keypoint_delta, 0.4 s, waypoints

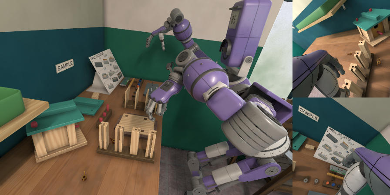R 78 150 1056, 0 100 0, -93 0 38, 96, tips 15 -12 123, 21 106 124, 4 106 125, -13 107 122. L 74 310 481, 0 100 0, 76 -1 65, 36, tips 15 -21 124, 23 -72 125, 6 -73 125, -10 -40 66. Base. Camera 516, 5 45 89, 99 -11 0

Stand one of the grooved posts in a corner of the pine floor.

R500500500 L496525483477500522519501481t500501500i500498500m500499500r500500501 B500500500
